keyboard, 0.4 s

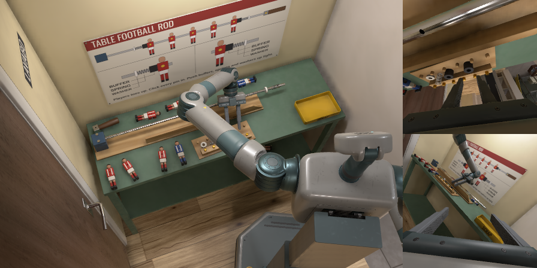R 592 1678 774, -73 12 67, 55 -48 68, 128. L 142 1719 935, 11 74 -66, 99 0 16, 41. Base. Camera 1791, -1 89 46, 100 1 0

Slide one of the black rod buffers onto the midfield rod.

L> d1 f21
